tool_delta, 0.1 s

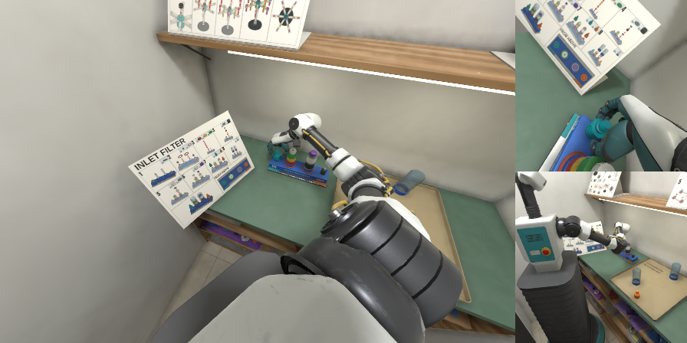R 101 591 591, 1 100 0, -92 1 39, 37, tips 15 21 124, 24 73 125, 6 73 125, -10 42 63, -22 39 57. Base. Head -38 50. Camera 669, 0 77 63, 100 -1 0

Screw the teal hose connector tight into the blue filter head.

R500501500499501455499t500500500i500499500m500499500r500500501l501500501
